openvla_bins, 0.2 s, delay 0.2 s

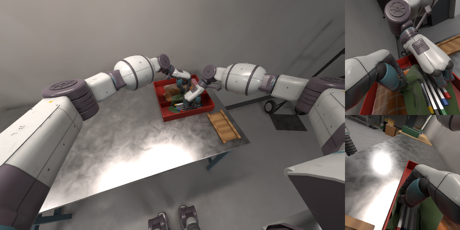R 122 -33 811, 3 74 67, -97 19 -17, 1, tips 21 43 153, 24 73 155, 8 55 93. L 87 -171 839, 18 64 75, -92 38 -11, 0, tips 20 -48 151, 25 -66 153, 8 -56 79. Base. Head -14 54. Camera 673, 0 -58 -81

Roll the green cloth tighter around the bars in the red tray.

125 128 128 128 128 128 17 128 126 128 128 129 128 128 128 128 128 128 128 128 128 128 0 128 128 128 128 128 128 128 128 128 128 128 128 128 128
